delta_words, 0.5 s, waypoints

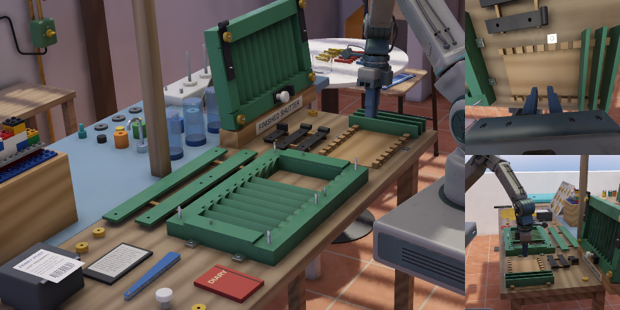R 319 732 1901, -10 98 -14, 55 17 82, 18. Base. Camera 1608, -2 40 92, 100 6 0

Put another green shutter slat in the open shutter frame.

R right 60 up 1 away 64 tipaway 8 tipright 5
